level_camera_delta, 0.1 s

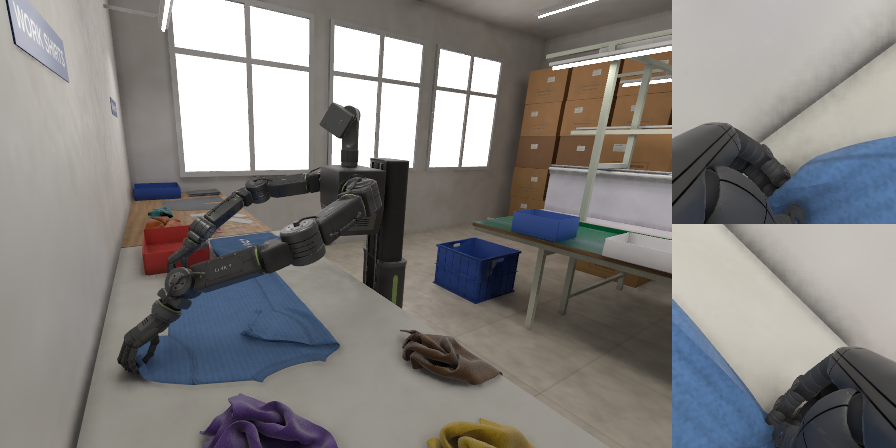R -573 500 1134, 0 100 0, -87 -1 -49, 0, tips 10 41 101, 17 48 105, 1 49 105, -10 42 102, -23 43 92. L -436 502 656, -4 100 -3, 77 5 64, 9, tips 14 -34 101, 17 -53 103, 4 -58 104, -11 -57 102, -23 -58 92. Base. Camera 514, 1 24 97, 100 -3 0

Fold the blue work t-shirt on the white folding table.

R500503501500500500500t508527482i499479489m503487494r500500500l500500500 L501501501500500500493t500496500i500503500m500504500r500504500l500504500 B500500500
